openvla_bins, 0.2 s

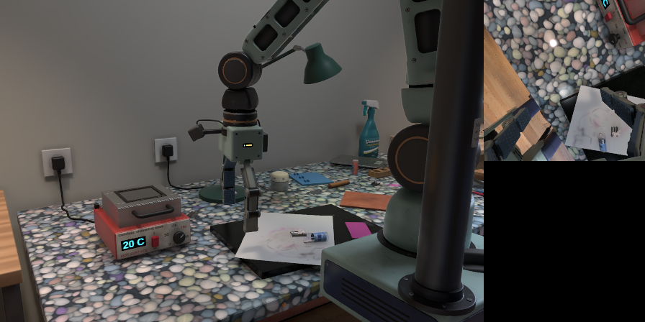R -6 107 824, -1 96 26, -30 -25 92, 132. Base. Camera 1176, 0 -97 -22

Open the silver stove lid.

96 117 139 144 115 134 169 128 128 128
